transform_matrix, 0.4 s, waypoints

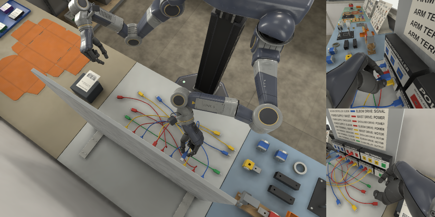R 415 -367 272, -1 62 -79, 96 23 17, 11, tips 15 28 124, 15 66 126, 7 44 74, -10 40 66, -21 39 60. L 562 151 181, 60 1 -80, 0 -100 -2, 2, tips 15 -35 124, 15 -61 125, 7 -45 63, -10 -42 56, -22 -42 51. Base. Camera 739 180 1056, -31 -23 -92, -54 84 -3
right matrix: -0.286 0.958 -0.015 0.415 0.750 0.233 0.619 -0.367 0.596 0.165 -0.786 0.272; gripper: 0.011; thumb: 0.015 0.028 0.124; index: 0.015 0.066 0.126; middle: 0.007 0.044 0.074; ring: -0.010 0.040 0.066; little: -0.021 0.039 0.060
left matrix: 0.803 -0.004 0.596 0.562 -0.014 -1.000 0.013 0.151 0.595 -0.019 -0.803 0.181; gripper: 0.002; thumb: 0.015 -0.035 0.124; index: 0.015 -0.061 0.125; middle: 0.007 -0.045 0.063; ring: -0.010 -0.042 0.056; little: -0.022 -0.042 0.051
base: 0.000 0.000 0.000

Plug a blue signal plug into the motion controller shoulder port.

right matrix: -0.286 0.958 -0.015 0.415 0.750 0.233 0.619 -0.367 0.596 0.166 -0.785 0.272; index: 0.015 0.065 0.125; middle: 0.006 0.043 0.074; ring: -0.010 0.040 0.065
left matrix: 0.802 -0.006 0.597 0.576 -0.017 -1.000 0.013 0.151 0.597 -0.021 -0.802 0.179; gripper: 0.000; thumb: 0.017 -0.052 0.119; index: 0.018 -0.045 0.120; little: -0.021 -0.041 0.051
